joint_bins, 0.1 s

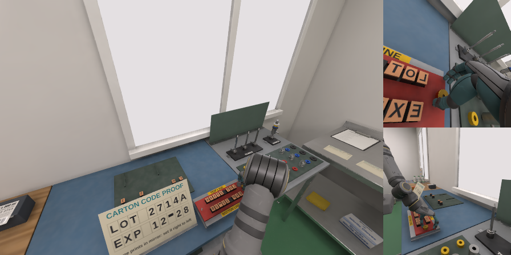R joints 58 34 -1 109 79 19 -104, 359 -369 48, 0 0 -100, 89 -46 0, 45, tips 12 8 104, 18 65 105, 4 65 105. Torso joints 586. Base. Head -26 31. Camera 19 118 742, 77 -38 -52, -45 -90 0

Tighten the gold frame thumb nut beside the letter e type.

126 131 126 123 124 129 134 126 128 128 128 128 128 128 128 128 128 128 128 128 128 128 128
